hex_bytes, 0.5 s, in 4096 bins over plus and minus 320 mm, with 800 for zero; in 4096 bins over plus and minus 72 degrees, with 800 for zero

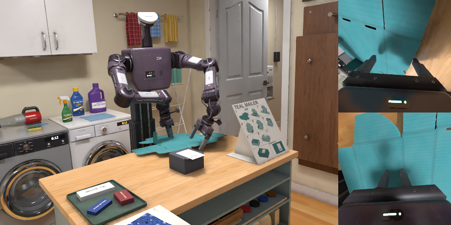R -19 507 1773, 19 98 8, 41 0 -91, 30. L 123 478 1518, -47 87 13, 38 33 -87, 104. Base. Camera 1366, -1 20 98, 100 5 0

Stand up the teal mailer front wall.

81B8A57777FE82B7FEBA180A7CE80C8388017DE0DF800800800
